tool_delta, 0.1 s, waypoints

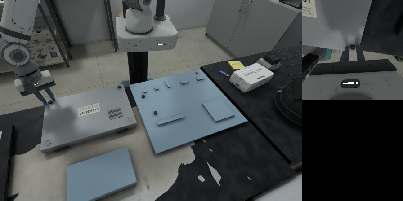R -412 487 408, 0 100 0, -82 0 -58, 21. Base. Camera 536, 3 76 65, 100 -3 0

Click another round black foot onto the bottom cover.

R502496490500500500505 B500500499
